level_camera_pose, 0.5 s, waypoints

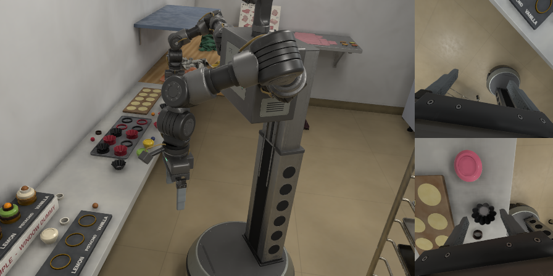R -145 753 1955, 0 100 0, 100 0 6, 70. L -54 599 799, 0 100 0, -31 0 95, 110. Base. Camera 1644, 3 47 88, 100 -6 0
R464688739500600500600500506070 L487650450500600500469500595110 B500500500

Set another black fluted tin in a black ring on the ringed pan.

R463693739500600500600500506052
